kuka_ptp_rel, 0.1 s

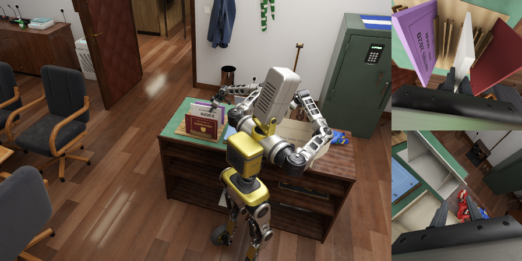R joints 87 -11 -70 62 -115 69 151, 531 212 1131, 39 51 -77, 88 4 47, 42. L joints 99 13 103 108 -100 -47 11, 156 630 992, -28 35 -89, -79 -62 0, 10. Torso joints 466. Base. Camera -799 -767 2170, 39 67 -63, 85 -52 -2

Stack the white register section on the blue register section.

L: PTP_REL {A1 2.05, A2 -0.08, A3 -2.71, A4 -1.14, A5 -4.06, A6 -3.50, A7 4.75}
L: GRIP(0.4)
